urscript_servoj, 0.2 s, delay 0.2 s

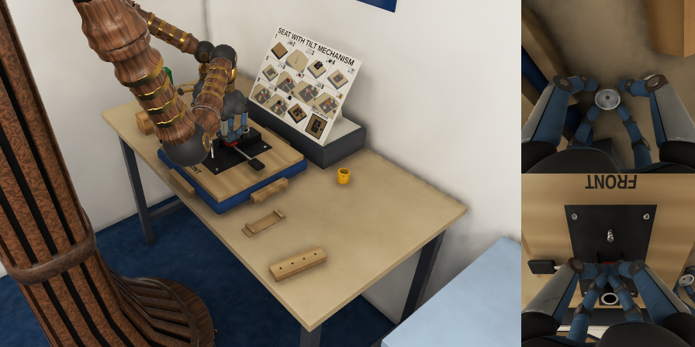R joints 5 15 -49 89 12 -100 -1, 521 62 919, -1 -1 -100, 70 71 -1, 2, tips 0 -12 174, 9 -1 174, 0 10 174, -9 -1 174. L joints 54 56 -117 74 60 -58 -28, 618 334 820, 0 -1 -100, -43 90 -1, 58, tips 0 40 179, 40 0 179, -1 -38 179, -40 0 179. Torso joints 624. Base. Camera -158 -1012 1772, 47 62 -62, 79 -61 -2
servoj([0.0951, 0.2611, -0.8625, 1.5609, 0.2025, -1.7416, -0.0088]) # right
rq_move(253) # right
set_thumb([0.000, -0.012, 0.174]) # right
set_index([0.009, -0.001, 0.174]) # right
set_middle([0.000, 0.010, 0.174]) # right
set_ring([-0.009, -0.001, 0.174]) # right
servoj([0.9422, 0.9776, -2.0448, 1.2861, 1.0446, -1.0184, -0.4892]) # left
rq_move(179) # left
set_thumb([0.000, 0.040, 0.179]) # left
set_index([0.040, 0.000, 0.179]) # left
set_middle([-0.001, -0.038, 0.179]) # left
set_ring([-0.040, 0.000, 0.179]) # left
set_torso([0.624])
set_base([0.000, 0.000, 0.0000])

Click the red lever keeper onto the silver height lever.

servoj([0.0965, 0.2553, -0.8634, 1.5345, 0.2010, -1.6958, -0.0170]) # right
rq_move(255) # right
set_thumb([0.000, 0.001, 0.167]) # right
set_index([-0.010, 0.000, 0.161]) # right
set_middle([0.000, -0.010, 0.161]) # right
set_ring([0.010, 0.000, 0.161]) # right
servoj([0.9348, 0.9785, -2.0446, 1.2844, 1.0447, -1.0240, -0.4876]) # left
rq_move(203) # left
set_thumb([0.000, 0.029, 0.179]) # left
set_index([0.032, 0.000, 0.179]) # left
set_middle([0.000, -0.030, 0.179]) # left
set_ring([-0.031, 0.000, 0.179]) # left
set_torso([0.622])
set_base([0.000, 0.000, 0.0001])
